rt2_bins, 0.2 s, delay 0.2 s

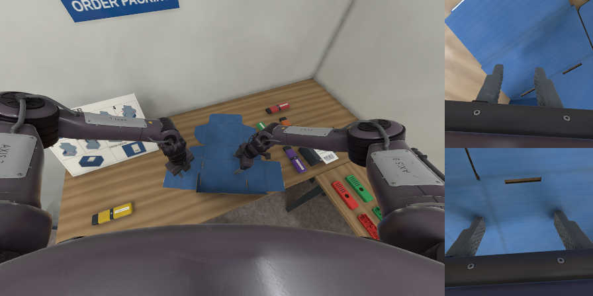R 500 -68 18, 1 43 -90, -100 2 0, 90. L 436 174 66, 0 0 -100, 75 -66 0, 40. Base. Head 0 57. Camera 124 0 757, 54 0 -84, 0 -100 0

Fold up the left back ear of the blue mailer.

0 128 128 128 128 128 128 46 146 135 128 128 128 98 163 128 128 128 128 128
